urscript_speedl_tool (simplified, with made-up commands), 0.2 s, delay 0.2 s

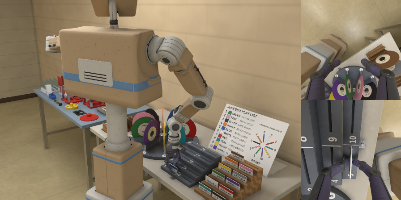R 109 838 1430, -3 100 -3, -80 -4 -59, 5, tips 0 -11 146, 0 11 147. L -363 569 1788, 0 100 -6, -3 6 100, 52, tips 0 34 146, 0 -34 146. Base. Camera 880, 0 31 95, 100 1 0

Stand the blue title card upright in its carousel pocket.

right: speedl(in_tool([0.000, 0.000, -0.007, 0.00, 0.00, 0.00]), a=5)
right: rq_move(240)
right: set_thumb([0.000, 0.000, 0.000])
right: set_index([0.000, 0.000, 0.000])
left: speedl(in_tool([0.000, 0.000, 0.000, 0.00, 0.00, 0.00]), a=5)
left: rq_move(149)
left: set_thumb([0.000, 0.000, 0.000])
left: set_index([0.000, 0.000, 0.000])
set_base([0.000, 0.000, 0.00])
